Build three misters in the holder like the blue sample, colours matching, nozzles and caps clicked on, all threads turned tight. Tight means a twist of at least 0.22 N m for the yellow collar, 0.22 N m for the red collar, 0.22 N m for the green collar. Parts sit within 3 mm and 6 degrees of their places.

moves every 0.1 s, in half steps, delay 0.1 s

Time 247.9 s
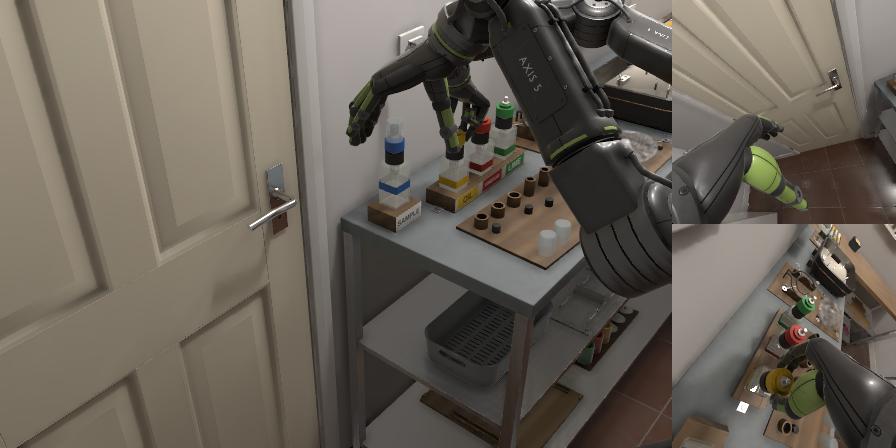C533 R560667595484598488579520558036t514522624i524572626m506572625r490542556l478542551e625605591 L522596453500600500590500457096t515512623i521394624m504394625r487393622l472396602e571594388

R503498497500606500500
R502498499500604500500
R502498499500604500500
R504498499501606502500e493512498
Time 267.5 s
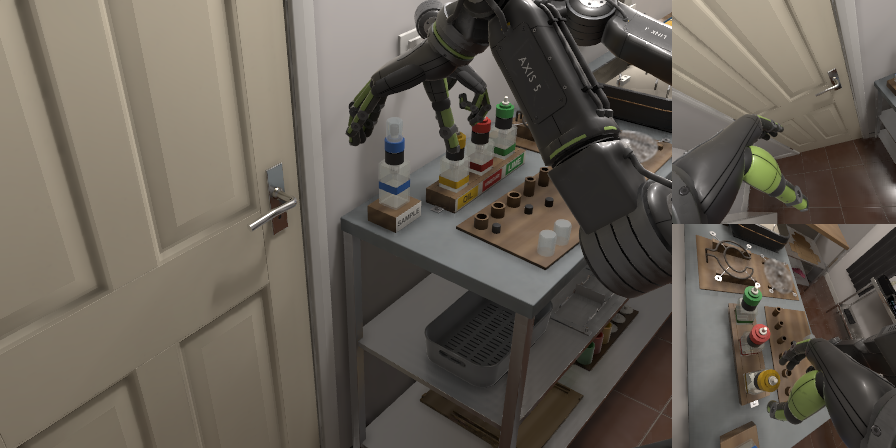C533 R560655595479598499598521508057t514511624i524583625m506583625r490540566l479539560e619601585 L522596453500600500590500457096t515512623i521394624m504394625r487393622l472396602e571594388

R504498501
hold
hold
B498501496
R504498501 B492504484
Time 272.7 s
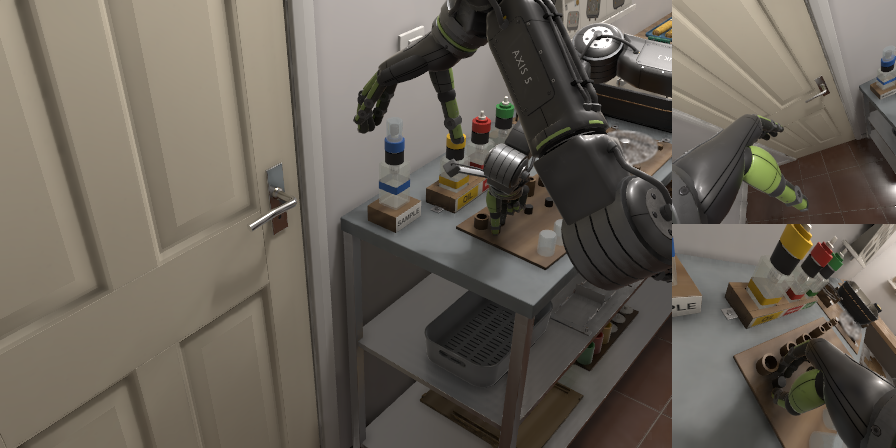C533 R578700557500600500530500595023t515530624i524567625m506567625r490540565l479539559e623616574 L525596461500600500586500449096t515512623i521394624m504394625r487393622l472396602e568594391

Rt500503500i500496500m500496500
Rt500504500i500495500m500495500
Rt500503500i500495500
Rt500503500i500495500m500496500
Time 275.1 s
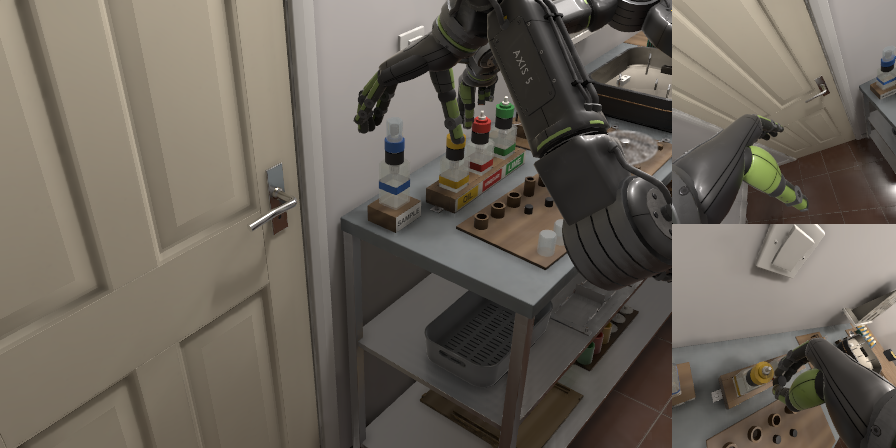C533 R565655591500600500505500600010t515534624i524559626m506560625r490542556l478542551e639595583 L525596461500600500586500449096t515512623i521394624m504394625r487393622l472396602e568594391

hold
hold
hold
R503498501
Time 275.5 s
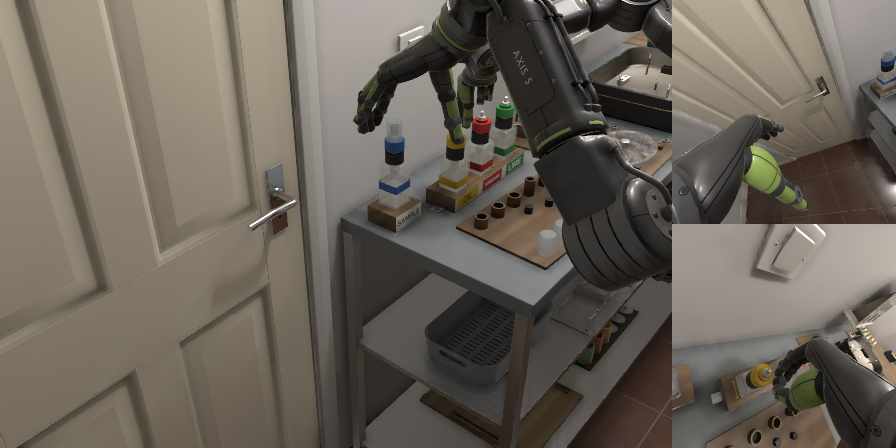C533 R565655591500600500504500600010t515534624i524559625m506560625r490543556l478542551e639595584 L525596460500600500586500449096t515512623i521394624m504394625r487393622l472396602e568594391

hold
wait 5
R504498499
hold
hold
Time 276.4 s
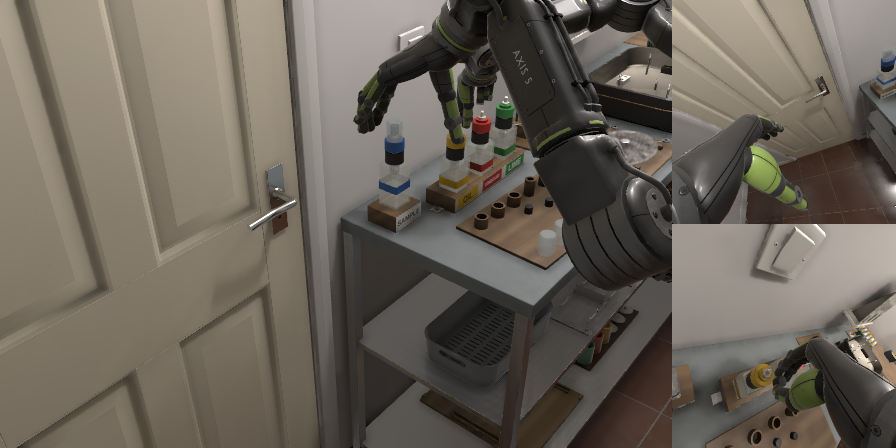C533 R565655591500600500505500600010t515534624i524559625m506560625r490543556l478542551e639595584 L525596460500600500586500449096t515512623i521394624m504394625r487393622l472396602e568594391

hold
R494500508503500501500
R486502515505500503500
R485504518
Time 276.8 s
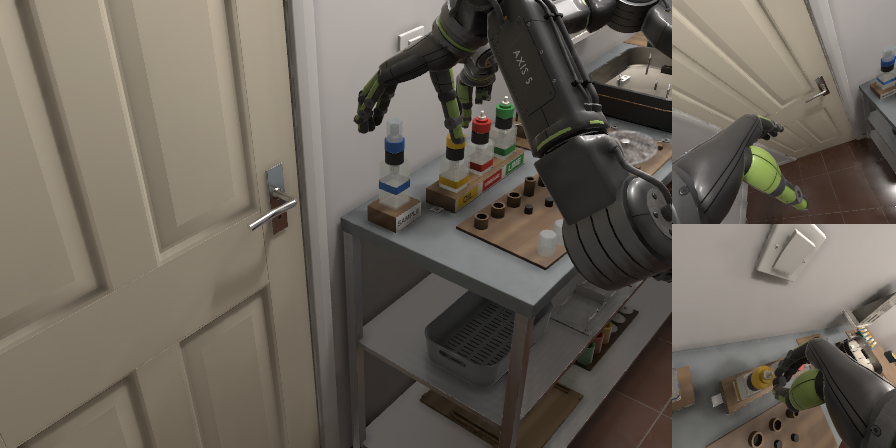C533 R563655592499600502505499600010t515534624i524559625m506560625r490543556l478542551e638595583 L525596460500600500586500449096t515512623i521394624m504394625r487393622l472396602e568594391

R488502515
R495502510
R499502504
R503502501
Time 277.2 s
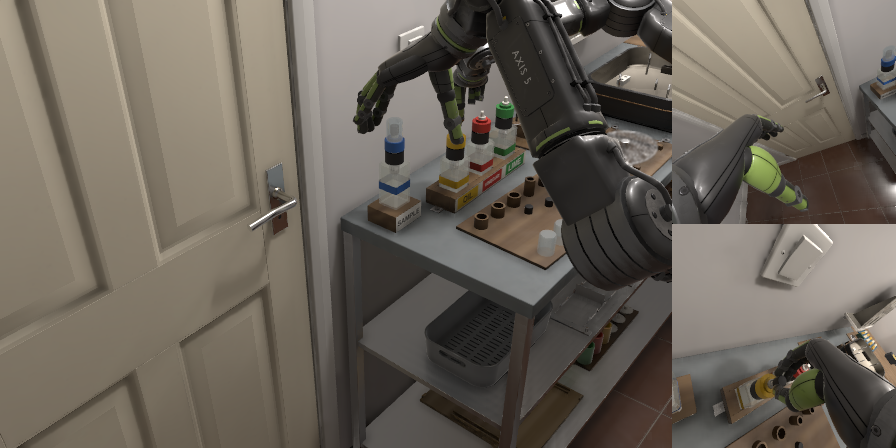C533 R561656595499600502505498600010t515534624i524559625m506560625r490543556l478542551e636597582 L525596461500600500586500449096t515512623i521394624m504394625r487393622l472396602e568594391

R504502501
R504504501
R503506501
hold
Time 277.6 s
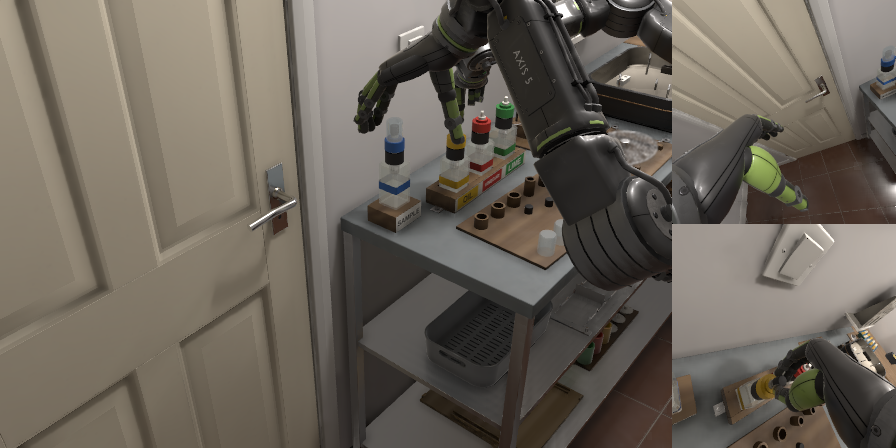C533 R560657595499600503505498600010t515534624i524559625m506560625r490543556l478542551e636597582 L525596460500600500586500449096t515512623i521394624m504394625r487393622l472396602e568594391

hold
hold
R504506501t502515495i498492497m500493497l500499500
R504510501t503521492i498489496m499490495
R504514501
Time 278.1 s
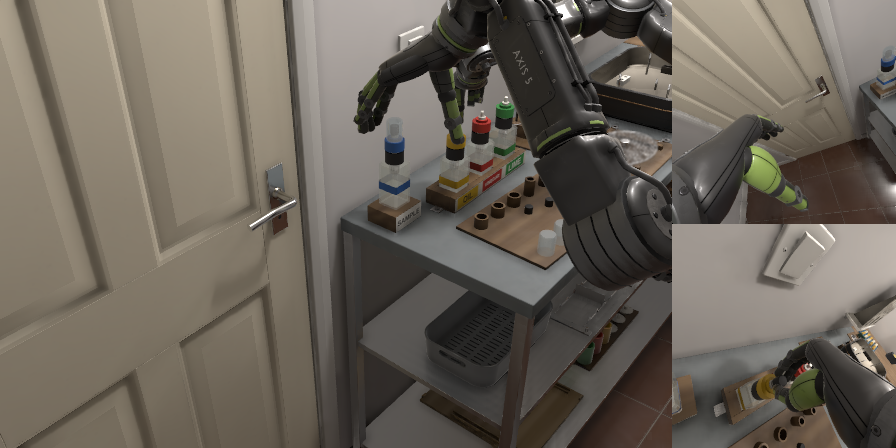C533 R560658595498600503505497600010t515535624i524559625m506559625r490543556l478542551e636598582 L525596460500600500586500449096t515512623i521394624m504394625r487393622l472396602e568594391

R504518501t503521492
R504522501m500491496
R504522501
R504522501
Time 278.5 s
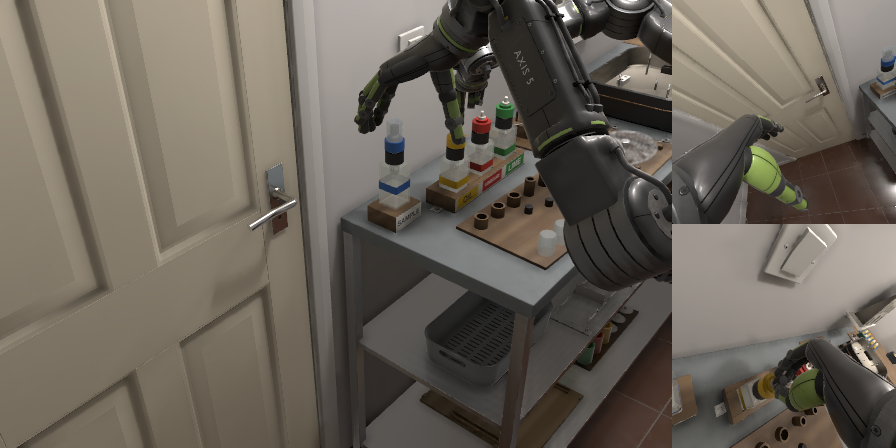C533 R560659594498600503505497600008t516535624i524559625m505559624r490543556l478541551e635598582 L525596460500600500586500449096t515512623i521394624m504394625r487393622l472396602e568594391

hold
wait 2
R504508501
R504500501
R503494501
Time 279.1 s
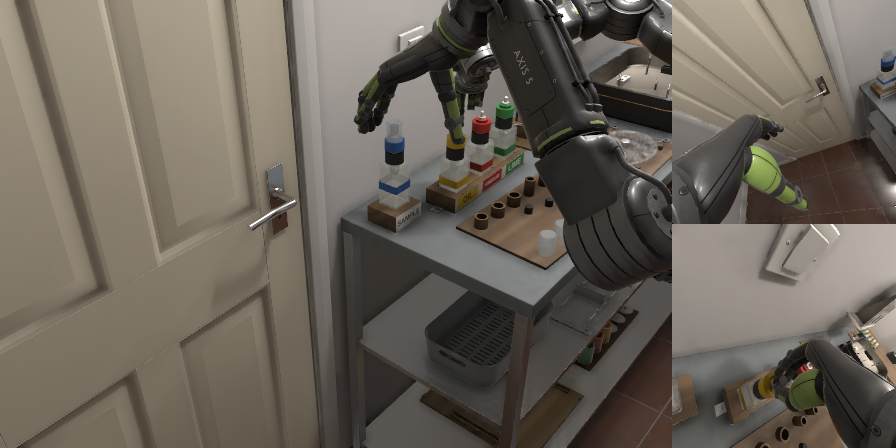C533 R560660594498600503505497600009t516535624i524559625m506559624r490543556l478541551e635599582 L525596460500600500586500449096t515512623i521394624m504394625r487393622l472396602e568594392

R504490501
R504490501t501521492
hold
hold
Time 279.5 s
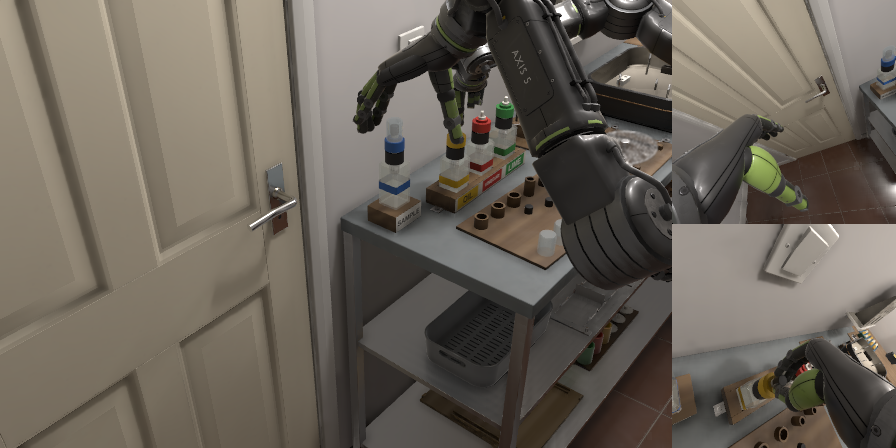C533 R560659595499600502505498600009t516536624i524559625m506559625r490543556l478541551e636598582 L525596461500600500586500449096t515512623i521394624m504394625r487393622l472396602e568594391

hold
hold
R503500501
R504504501
R504504501
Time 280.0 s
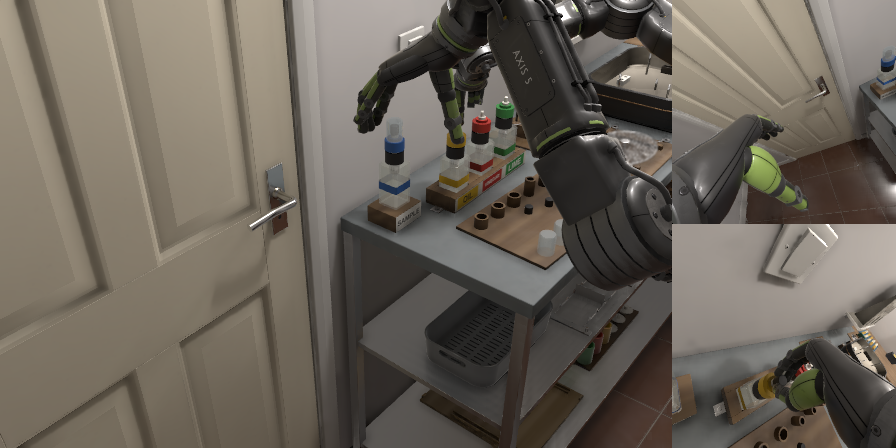C533 R560659595499600502505498600008t516536624i524559625m506559625r490543556l478541551e636598582 L525596460500600500586500449096t515512623i521394624m504394625r487393622l472396602e568594391

Rt501515495i498491497m500493497
Rt500505498i499497499m500497499
Rt500499500i500501500m500501500
Rt500497500i500503500m500503500
Rt500496500i500505500m500505500
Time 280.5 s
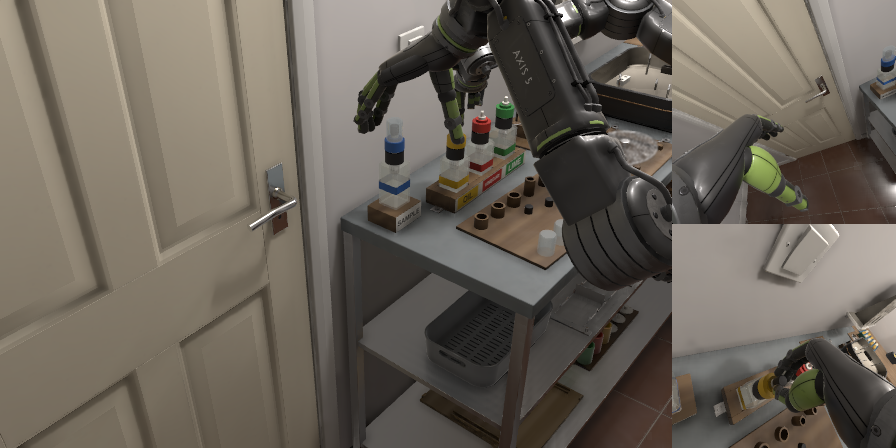C533 R560659595499600502505498600012t515534624i525560625m506560625r490543556l478541551e636598583 L525596460500600500586500449096t515512623i521394624m504394625r487393622l472396602e568594391

Rt500494500i500506500m500507500r500500503l500500503
R504500501i499505500m500505500r500499504l500499503
Rm500502500r500498507l501498506
R504494501t500496500i499504500m501503500r500499504l501499503
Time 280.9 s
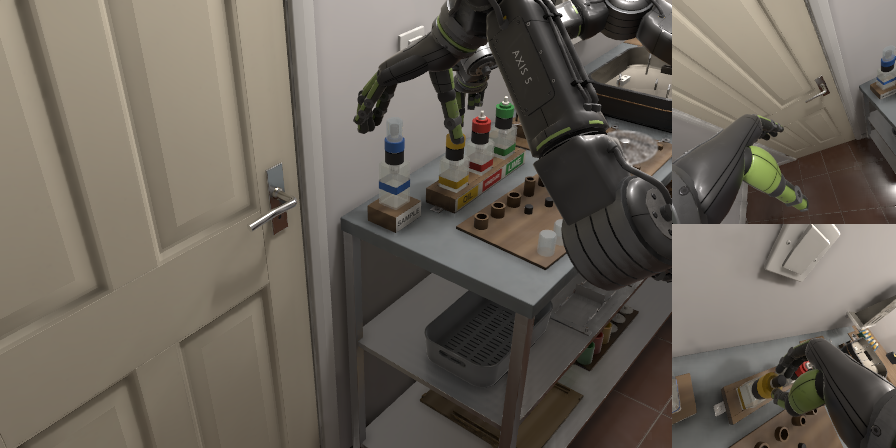C533 R561660595499600502505498600024t515528624i524566625m506567625r490542559l478541554e636598583 L525596461500600500586500449096t515512623i521394624m504394625r487393622l472396602e568594391

R506474498i500503500r500500504l500500503
R513456494500504500500r500500502l500500502
R540472480498514501500r500500502
R566506465498520501500r500500502e523484513
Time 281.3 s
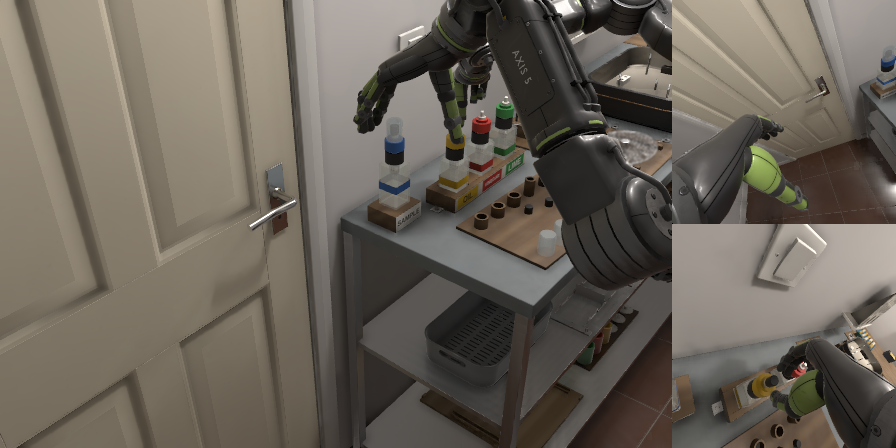C533 R562654593499600502507498600030t515525624i524569625m507569625r490541564l478540558e637596582 L525596461500600500586500449096t515512623i521394624m504394625r487393622l472396602e568594391

R572542463499522498500r500500502l501500501
R567566467499522498500
R562580471497520499500r500499501
R559580469497520499500l500500501
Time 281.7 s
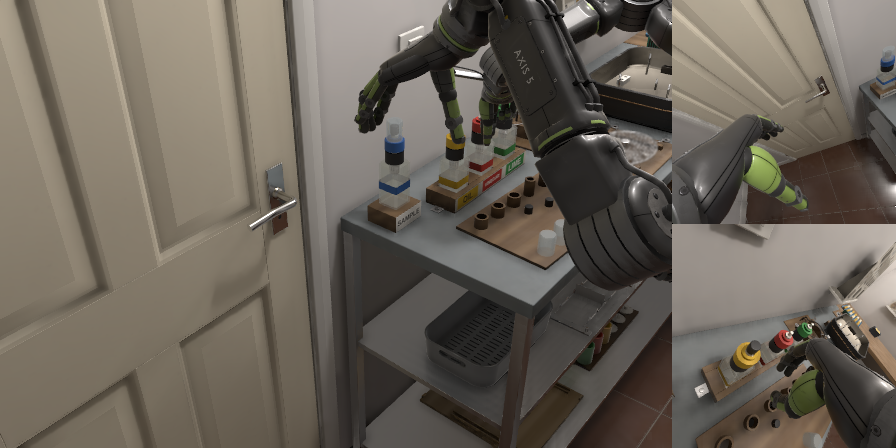C533 R577665586499600502523498597030t515525624i524569625m507570625r490541566l479539559e641596586 L525596460500600500586500449096t515512623i521394624m504394625r487393622l472396602e568594391

R561578469497520499500
R561576469499520498500
R559574469499518498500
R556570473497518499500
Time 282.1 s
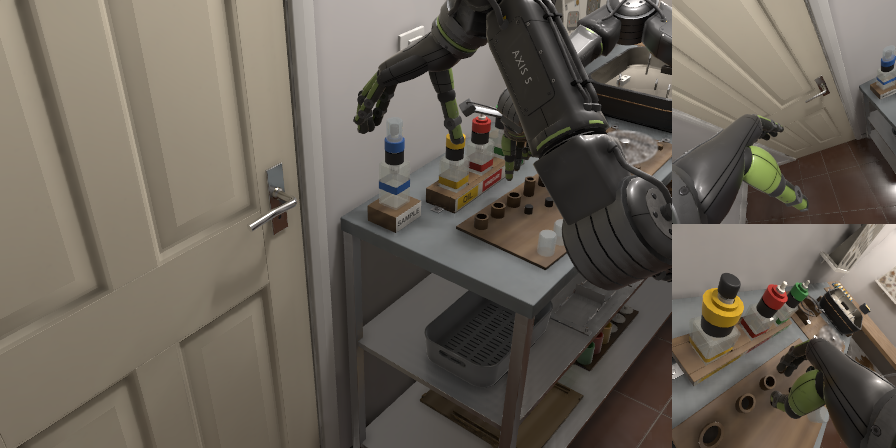C533 R590682579500600501537499593030t515525624i524569625m507570625r490540566l478539560e641603589 L525596461500600500586500449096t515512623i521394624m504394625r487393622l472396602e568594391

R545556478498514501500
R533540485500510500500
R518518492
R508504497
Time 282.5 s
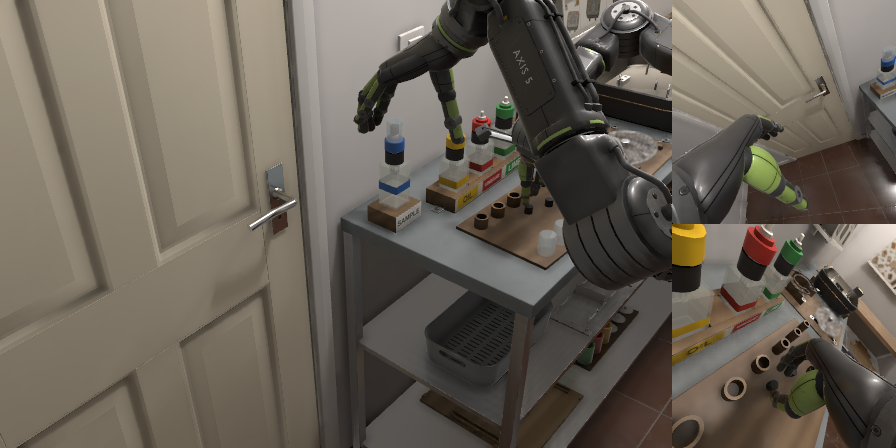C533 R598694574500600501546499589030t515525624i524569625m507570625r490540566l478539560e641610591 L525596461500600500586500449096t515512623i521394624m504394625r487393622l472396602e568594391

hold
hold
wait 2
R503512501t500499500
R505526503t500503500i500498500m500499500r500500499l500500499
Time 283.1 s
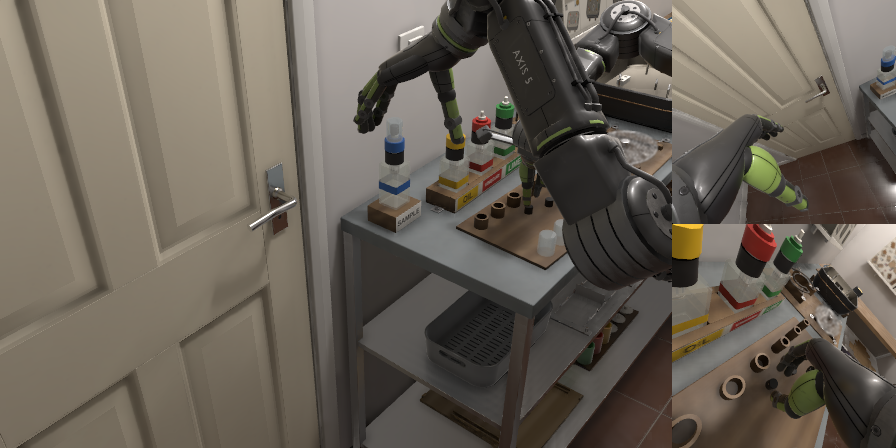C533 R598694574500600501546500589030t515525624i524569625m507570625r490540566l478539560e641611591 L525596460500600500586500449096t515512623i521394624m504394625r487393622l472396602e568594391

R505530503t500502500m500498500r500500499l501500500e492512496
R503524501t500503500m500499500l501500499
R503512501i500497500m500497500r500500501l500499500
R503504501t500502500i500499500m500499500r500501500
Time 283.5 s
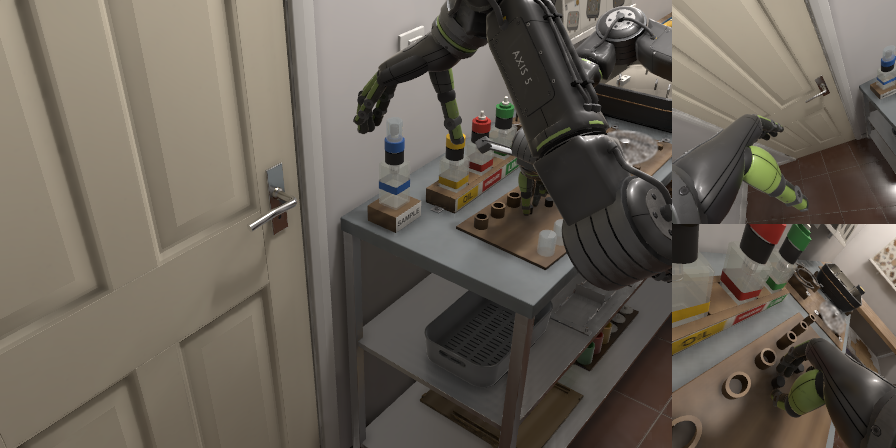C533 R598700575500600501546499589026t515527624i524568625m507568625r490540566l479539559e639614590 L525596461500600500586500449096t515512623i521394624m504394625r487393622l472396602e568595391

Ri500498500m500498500r500500501l500500501
Rt500502500r500500499l501500500
Ri500496500m500496500r500499500
Rt499503500i500496500
Ri500495500m500496500
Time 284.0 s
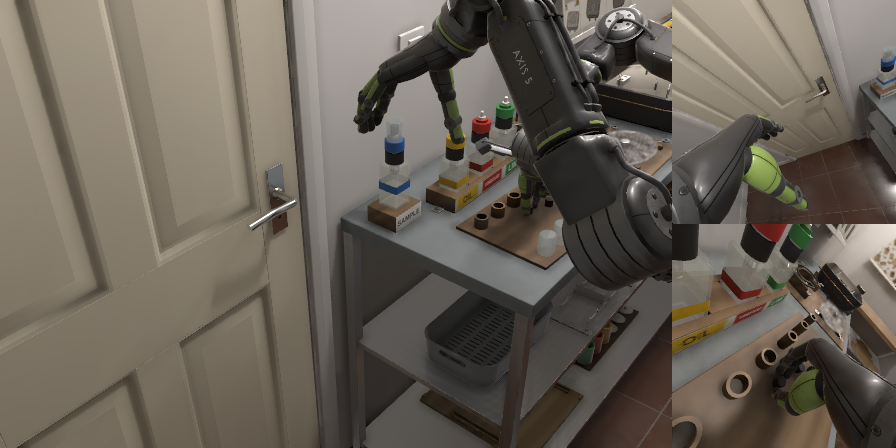C533 R598700575500600501546500589020t516529624i524564625m507564625r490540566l479539559e639614590 L525596461500600500586500449096t515512623i521394624m504394625r487393622l472396602e568594391

Rt500503500i500495500m500496500
Ri500495500m500496500r500501500
Rt500503500i500495500m500496500
Rt500498501i499500500m500496501
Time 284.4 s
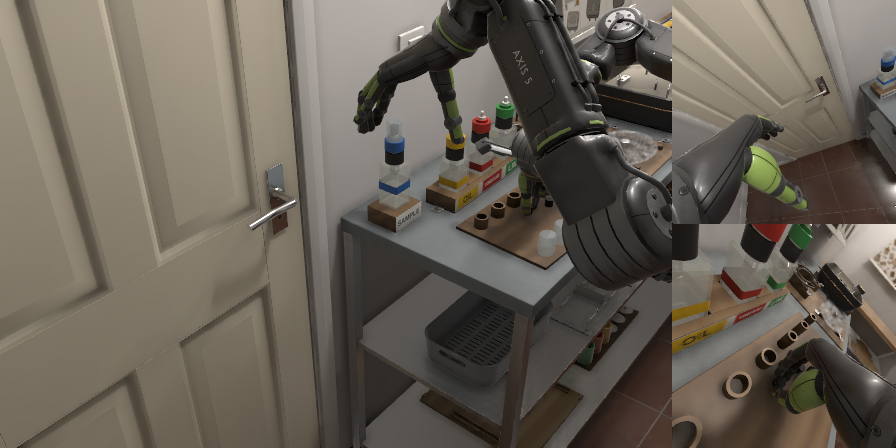C533 R598700575500600501546500589013t515532624i524559626m507560625r490540566l479539559e639614590 L525596460500600500586500449096t515512623i521394624m504394625r487393622l472396602e568595391

Rt500499500i500499499m499500500
Rt501505499i499497499m500499499r500500499
Rt501510497i499495498m500498498r500500497l500500498
R503496501t501506498i499497499m500498499l500500497
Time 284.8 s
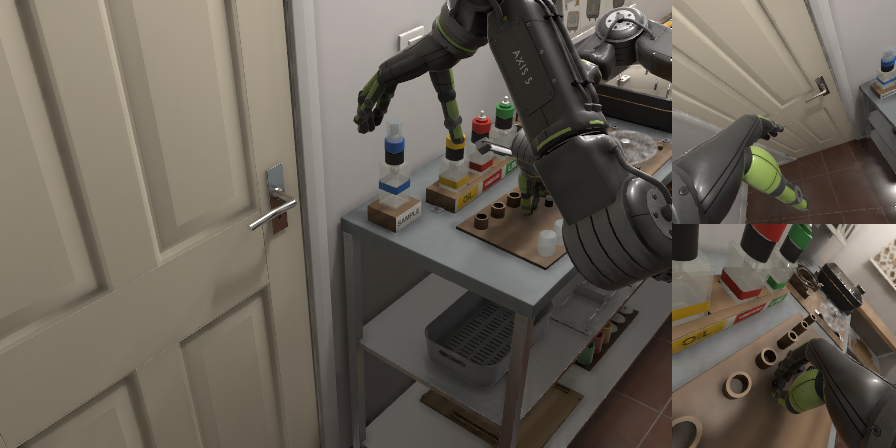C533 R598700575500600501546500589012t515531624i524558625m506559625r490540566l479539559e639614590 L525596460500600500586500449096t515512623i521394624m504394625r487393622l472396602e568595391

R501478504t500506498i499496499r500500497
R499454511498496501500r500500497l501500497
R490436527498490501500r500500497
R483428544500484500500t501506499m500497499r500500497l501501498
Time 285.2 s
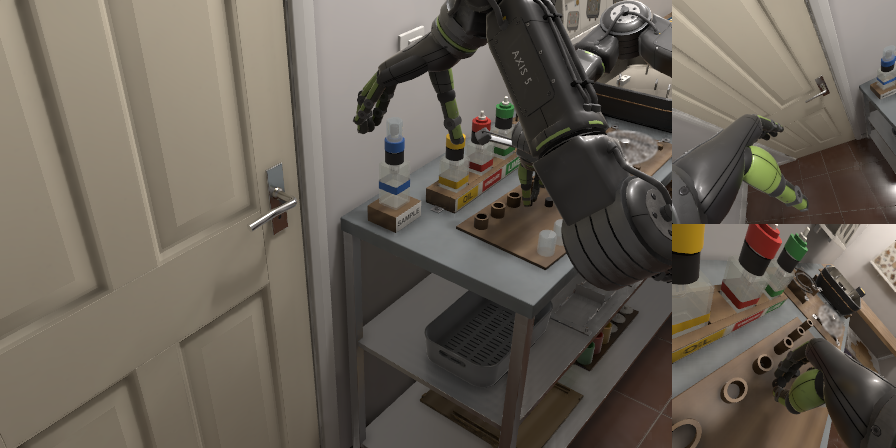C533 R598694576500600500544500590011t515532624i523558625m506559625r490540562l479539555e641611591 L525596460500600500586500449096t515512623i521394624m504394625r487393622l472396602e568595391

R479424551500482500500r500500497l500501498
R478424554500482500500
R476424554500482500500t501507498i500495499r499501498l500501498
R478424554500480500500t501508498
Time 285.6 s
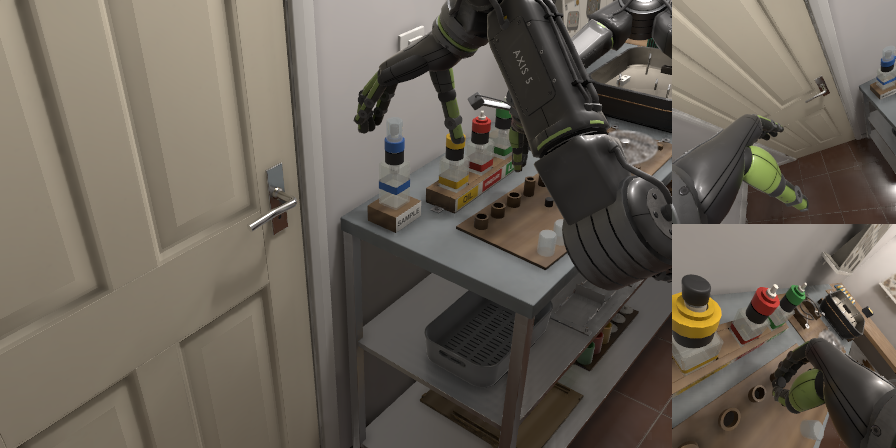C533 R592677588500600500532500595011t515532624i523558626m506558625r491540559l479540553e648602593 L525596461500600500586500449096t515512623i521394624m504394625r487393622l472396602e568595391

R478422554501480502500m500497499l500501499
R478424554501480502500t501508498i499495498m500496499r500501499l500501499
R477432556501480502500e521474499
R477444558501480502500t501509498r500501499l500501499
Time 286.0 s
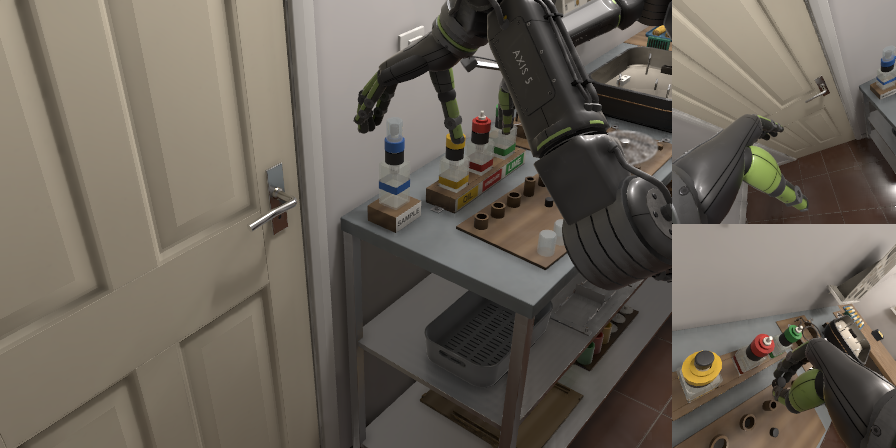C533 R587661600500600500517500599010t515532624i524557626m507558625r490541557l478541552e655596594 L525596461500600500586500449096t515512623i521394624m504394625r487393622l472396602e568595391

R481466551500482500500i498495498m499496498r500501499
R486488539500486500500t501510497
R494498521i499494498r500501499
R500498506503498501500
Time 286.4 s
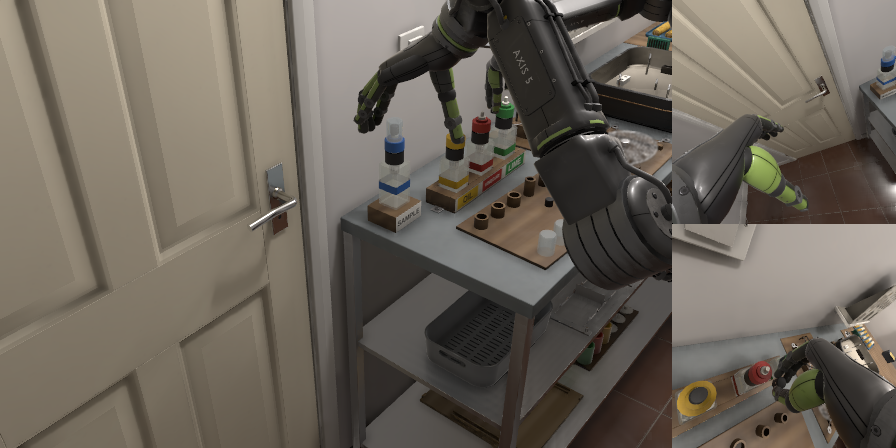C533 R583655609500600499505501600010t515533624i523557625m506558625r490542556l478542551e657594595 L525596461500600500586500449096t515512623i521394624m504394625r487393622l472396602e568594391

R502498499
hold
hold
hold
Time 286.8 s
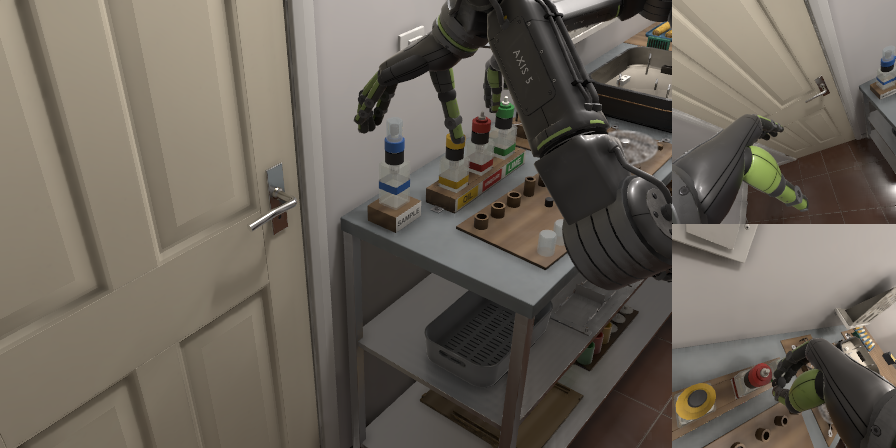C533 R582655610500600500505500600010t515533624i524557625m506558625r490543556l478542551e658594595 L525596461500600500586500449096t515512623i521394624m504394625r487393622l472396602e568594391

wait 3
R492498507503500503500
R482498515504500507500
R487500511504500507500
R496500506
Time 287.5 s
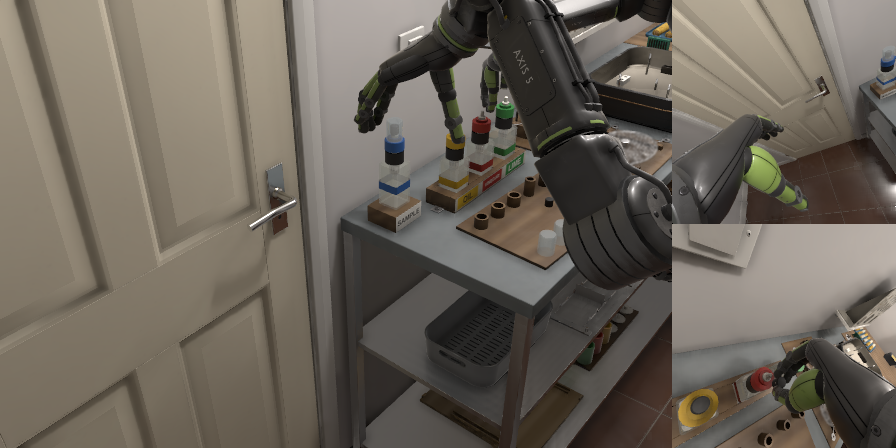C533 R580655611498600502505498600010t515533624i524557625m506558625r490543556l478542551e656595594 L525596461500600500586500449096t515512623i521394624m504394625r487393622l472396602e568594391

R497500505
R494502508
R494502508
R497502505
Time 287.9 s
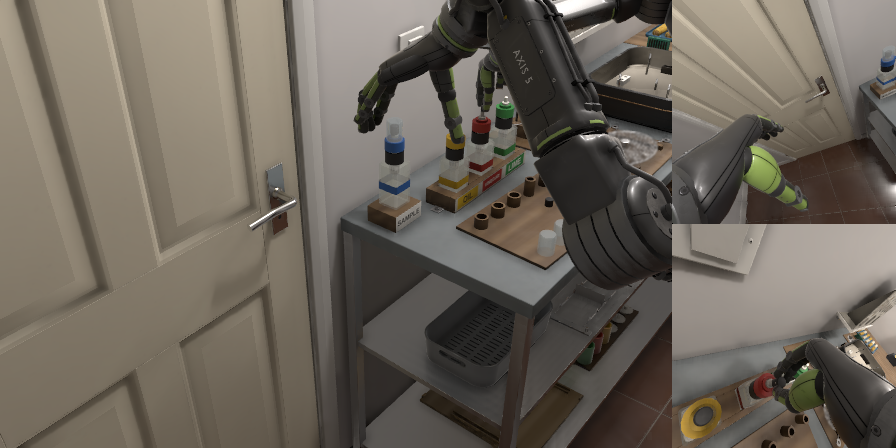C533 R578656613496600503505497600010t515533624i524557625m506558625r490543556l478542551e655595594 L525596461500600500586500449096t515512623i521394624m504394625r487393622l472396602e568594391

R501502502
R502504499
R502504499
R503504501
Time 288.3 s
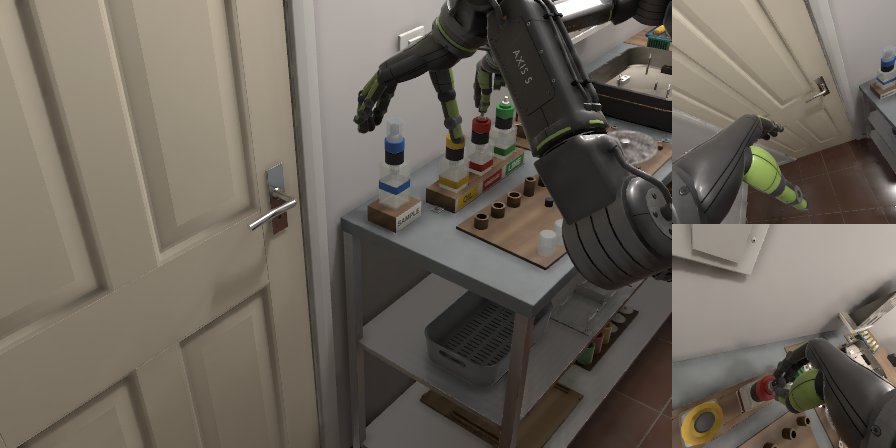C533 R577657613496600503505497600010t515533624i525557625m506558625r490543556l478542551e655596594 L525596461500600500586500449096t515512623i521394624m504394625r487393622l472396602e568594391

hold
R504502501
hold
hold
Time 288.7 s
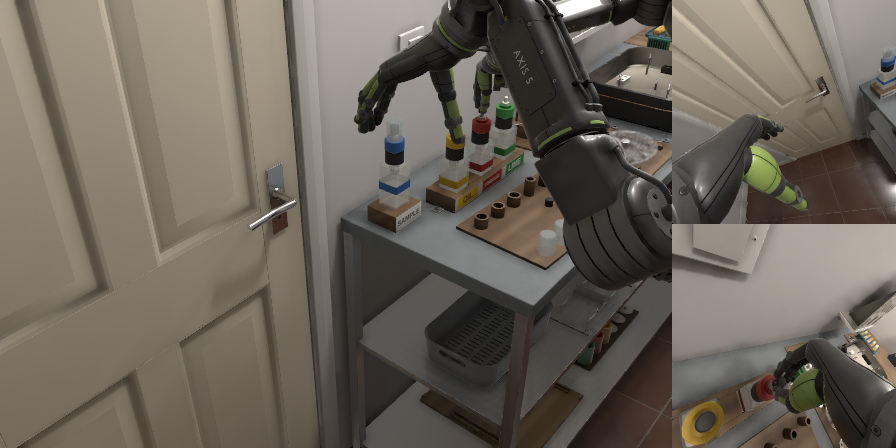C533 R577657613496600503504497600010t515533624i525557625m506557625r490543556l478542551e655596594 L525596460500600500586500449096t515512623i521394624m504394625r487393622l472396602e568594391

R503506501t501512497i498492497
R503510501t502519494i497489496m500493497r500500501
R504514501t503522492i497487495m500492496
R504520501m500491496r499500500
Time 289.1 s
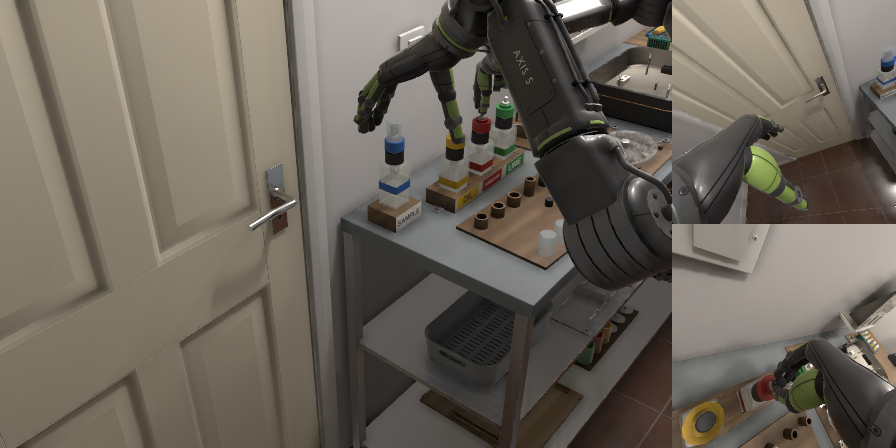C533 R577657613496600503504497600009t515533624i524556625m506557625r490543556l478542551e654596594 L525596460500600500586500449096t515512623i521394624m504394625r487393622l472396602e568594391

R504522501i497487495
R505522503
R505522503
R504516501
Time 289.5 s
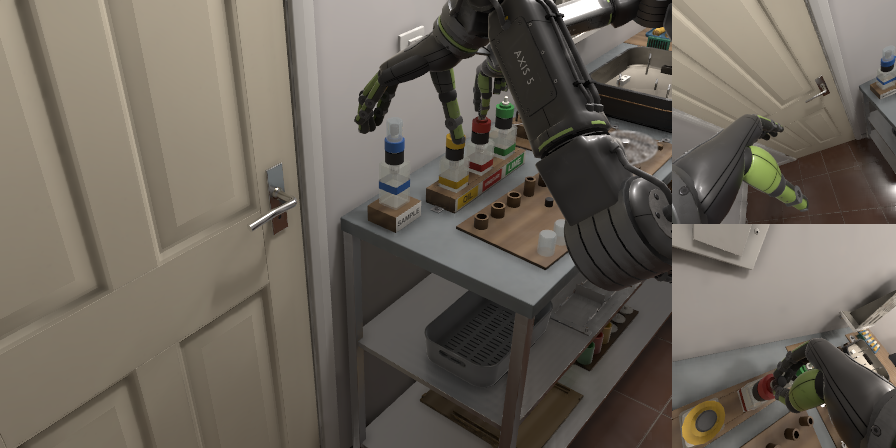C533 R577659613496600504504496600008t515534624i525556625m506557624r489543556l478542551e654597594 L525596460500600500586500449096t515512623i521394624m504394625r487393622l472396602e568594391

R504516501
hold
R504508501
R504502501
R503496503
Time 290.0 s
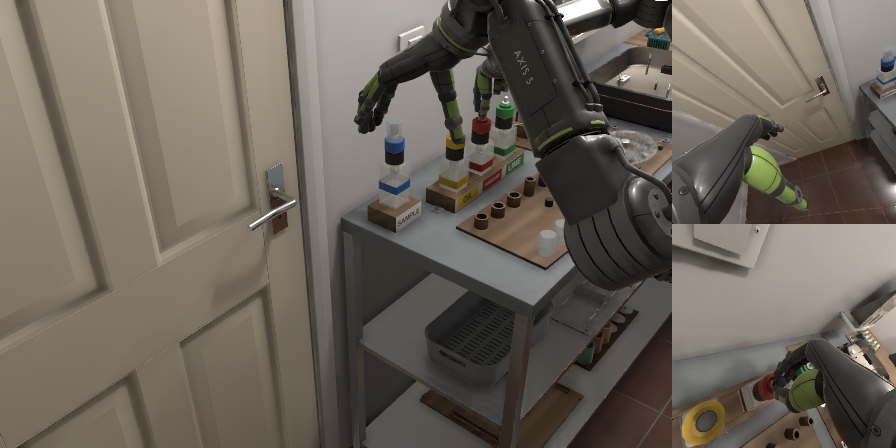C533 R577659613496600504504497600008t515534624i525556625m506557624r489543556l478542551e654597594 L525596460500600500586500449096t515512623i521394624m504394625r487393622l472396602e568594392

R504490501
Ri496486494m500492497r500501499
R504492499t503515495i497489496m500495498
hold
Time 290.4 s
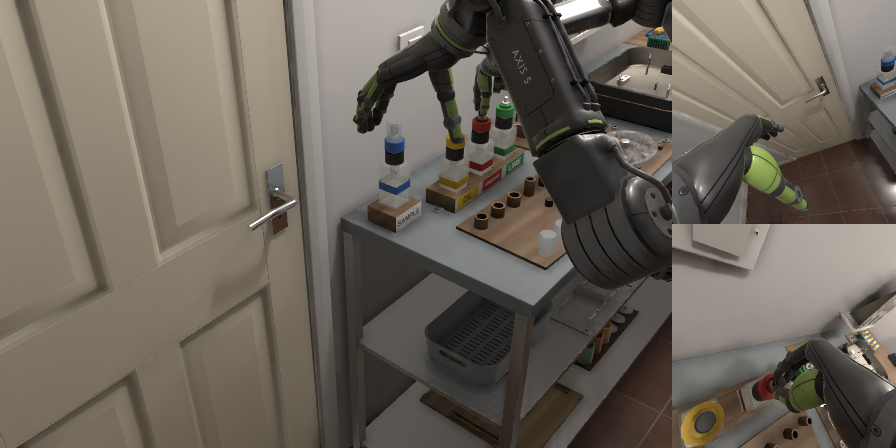C533 R577658614496600503505497600009t515534624i524556625m506557625r489543556l478542551e655597594 L525596461500600499586500449096t515512623i521394624m504394625r487393622l472396602e568594391

hold
hold
hold
R503500501
R504504501
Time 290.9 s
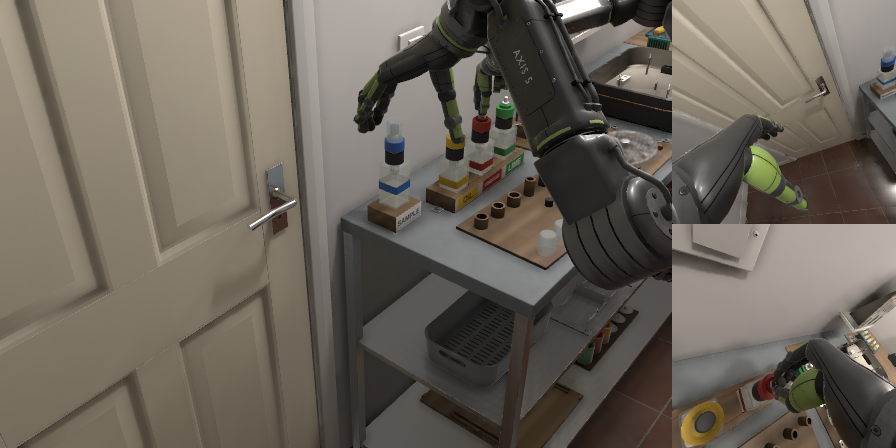C533 R577658614496600503505497600009t515533624i525556626m506558625r489543556l478542551e655597594 L525596461500600500586500449096t515512623i521394624m504394625r487393622l472396602e568594391

R504504499
R504502499t502512497i497492497m500496499
Rt501504499i499497499m500499499
Rt500499500i500501500m500501500
Rt500497500i501503500m500503500
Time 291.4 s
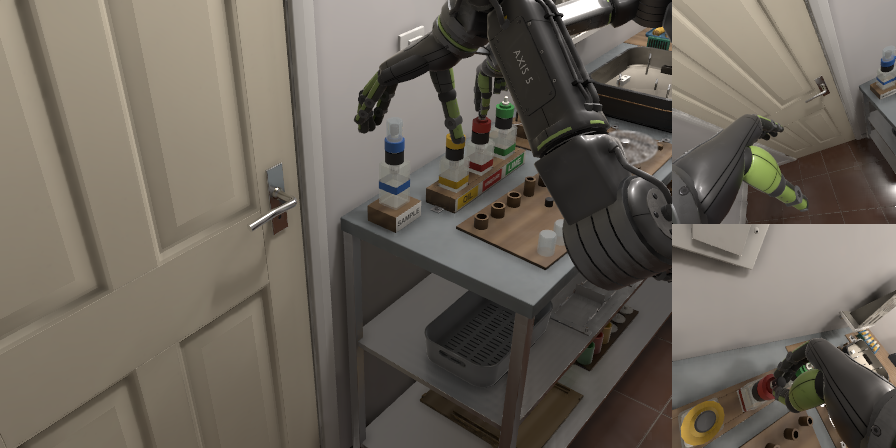C533 R577659613496600503504497600010t515532624i524557626m506558625r489543556l478542551e655597594 L525596460500600500586500449096t515512623i521394624m504394625r487393622l472396602e568594391

Rt500495500i500505500m500505500
Rt500493500i500510499m500509500r500498504l500498504
Rt500496500i499509499m500506500r500499503l500499503
Rt500499500i499505500r500498507l501498506
